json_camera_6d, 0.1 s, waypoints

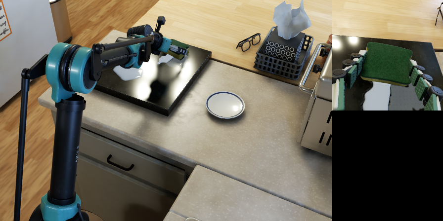R 35 -251 1678, 48 2 88, 79 43 -44, 77. Camera 1964, 0 -71 -70
{"arm": {"position": [0.035, -0.251, 1.678], "rotation": [0.382, -0.904, -0.191, 0.789, 0.427, -0.441], "gripper": 0.077}}

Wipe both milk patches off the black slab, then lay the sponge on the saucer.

{"arm": {"position": [0.019, -0.242, 1.670], "rotation": [0.384, -0.903, -0.191, 0.791, 0.428, -0.437], "gripper": 0.075}}
